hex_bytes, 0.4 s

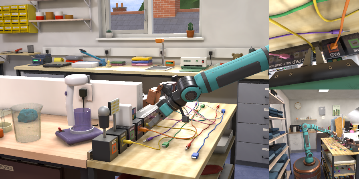R 65 422 1393, -65 71 28, -40 0 -92, 11. Base. Camera 471, 0 19 98, 100 3 0

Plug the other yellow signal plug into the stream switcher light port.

7F97F97FA7F4819806FFF7FA7FE801
